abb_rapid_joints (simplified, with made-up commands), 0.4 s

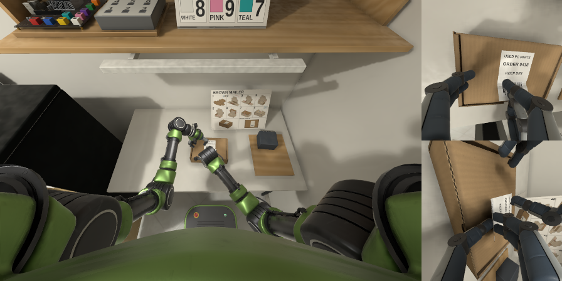R joints -39 -2 99 -4 -92 40, 486 9 101, 73 -2 -69, 69 -1 73, 0, tips 0 -4 145, 12 9 146, -12 9 146. L joints -6 11 87 50 -91 97, 536 68 120, 2 -18 -98, -4 -98 18, 53, tips 0 27 145, 12 -37 148, -12 -49 148. Torso joints 735. Base. Head 0 60. Camera 101 1 924, 50 0 -87, 0 -100 0
T_ROB_R: MoveAbsJ [-38.7,-1.7,98.8,-4.5,-92.2,39.6], v10, fine, tool0;
T_ROB_R: g_MoveTo 0.0;
T_ROB_R: Set_thumb [0.0,-4.3,145.1];
T_ROB_R: Set_index [11.5,8.9,146.2];
T_ROB_R: Set_middle [-11.5,8.6,146.5];
T_ROB_L: MoveAbsJ [-5.7,11.1,87.2,49.9,-91.5,97.2], v10, fine, tool0;
T_ROB_L: g_MoveTo 53.0;
T_ROB_L: Set_thumb [0.0,27.1,145.5];
T_ROB_L: Set_index [11.5,-36.8,147.6];
T_ROB_L: Set_middle [-11.5,-49.2,147.6];
Set_torso [735.1];
Set_base [0.0,0.0,0.0];
Set_head [-0.1,59.9];

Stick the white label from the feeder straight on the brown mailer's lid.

T_ROB_R: MoveAbsJ [-38.7,-1.6,98.7,-4.5,-92.0,39.6], v10, fine, tool0;
T_ROB_R: Set_thumb [0.0,3.3,141.7];
T_ROB_R: Set_index [11.5,2.7,143.7];
T_ROB_R: Set_middle [-11.5,2.4,144.3];
T_ROB_L: MoveAbsJ [-17.3,14.4,83.1,38.5,-85.3,105.6], v150, fine, tool0;
T_ROB_L: g_MoveTo 37.5;
T_ROB_L: Set_thumb [0.0,27.3,145.4];
T_ROB_L: Set_index [11.5,-27.5,146.9];
T_ROB_L: Set_middle [-11.5,-27.0,146.5];
Set_base [0.0,-0.2,0.0];
